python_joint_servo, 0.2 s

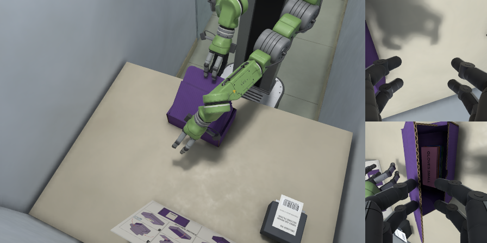R joints -35 -32 83 81 26 -127 -109, 482 -13 211, 56 1 -83, -83 0 -56, 24, tips 18 -21 147, 18 20 146, -18 20 147, -18 -20 147. L joints -10 40 32 28 44 -92 -141, 741 5 115, 32 -35 -88, 95 9 31, 70, tips 18 43 147, 18 -43 147, -18 -43 147, -18 42 147. Torso joints 682. Base. Camera 1069 280 1080, -36 -29 -88, -52 85 -7
right.servo_j([-0.616, -0.558, 1.441, 1.409, 0.454, -2.213, -1.902])
right.gripper.move(0.024)
right.move_thumb(0.018, -0.021, 0.147)
right.move_index(0.018, 0.020, 0.146)
right.move_middle(-0.018, 0.020, 0.147)
right.move_ring(-0.018, -0.020, 0.147)
left.servo_j([-0.180, 0.701, 0.557, 0.486, 0.771, -1.604, -2.458])
left.gripper.move(0.070)
left.move_thumb(0.018, 0.043, 0.147)
left.move_index(0.018, -0.043, 0.147)
left.move_middle(-0.018, -0.043, 0.147)
left.move_ring(-0.018, 0.042, 0.147)
torso.move(0.682)
base.move(0.000, 0.000, 0.000)

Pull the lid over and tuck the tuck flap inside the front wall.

right.move_thumb(0.018, -0.020, 0.147)
right.move_index(0.018, 0.019, 0.146)
left.servo_j([-0.199, 0.629, 0.543, 0.550, 0.755, -1.524, -2.566])
left.move_ring(-0.018, 0.043, 0.147)
